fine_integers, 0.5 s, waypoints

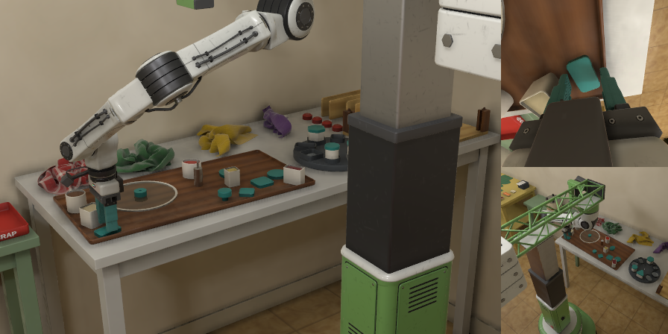R 512 428 35, 0 0 -100, -100 0 0, 49. Base. Camera -1069 922 810, 80 -47 -37, -51 -86 -3
51154,42759,3461,-22246,22168,-2,4877,0,0,0

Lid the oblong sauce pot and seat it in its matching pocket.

51182,42792,6585,-23128,21238,7,4877,15,19,0
